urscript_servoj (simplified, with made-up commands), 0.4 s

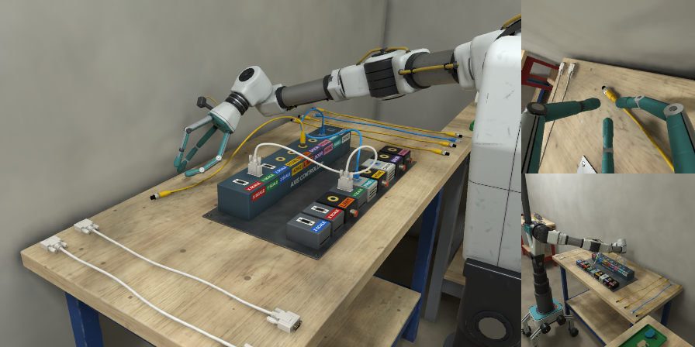R joints 74 36 -92 41 -33 63 -95, 756 -155 62, 20 77 -61, -15 -59 -79, 25, tips 0 -19 199, 17 9 200, -16 9 199. Torso joints 370. Base. Camera -21 609 532, 53 -74 -41, -82 -58 0
servoj([1.2881, 0.6358, -1.6086, 0.7072, -0.5747, 1.1075, -1.6564])
rq_move(219)
set_thumb([0.000, -0.019, 0.199])
set_index([0.017, 0.009, 0.200])
set_middle([-0.016, 0.009, 0.199])
set_torso([0.370])
set_base([0.000, 0.000, 0.0000])

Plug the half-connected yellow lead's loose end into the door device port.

servoj([1.2271, 0.6274, -1.5728, 0.6987, -0.5411, 1.0691, -1.6961])
set_index([0.016, 0.009, 0.199])
